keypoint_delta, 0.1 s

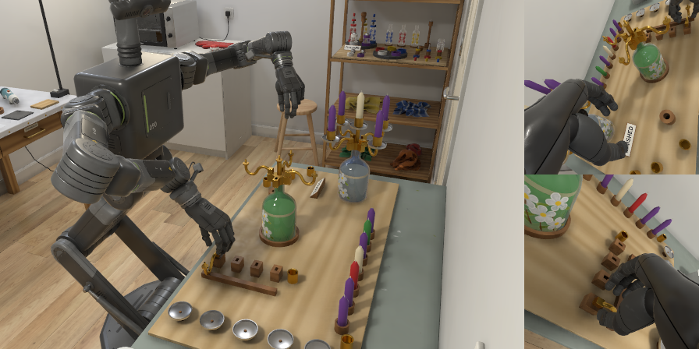R -132 729 961, -1 100 0, 94 1 -35, 30, tips 15 24 125, 21 69 125, 4 69 125, -13 70 122, -27 72 110. L 67 515 1370, 0 100 0, -33 0 94, 47, tips 14 -16 124, 24 -78 125, 6 -77 125, -10 -40 66, -21 -39 60. Base. Camera 1571, -1 48 88, 100 2 0

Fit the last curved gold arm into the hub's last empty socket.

R500502500506501498497501501t500502500i500499500m500499500r500498500l500500500 L500500500501500496498500504t500500500i500500500m500500500r500499499l500500500 B500500500
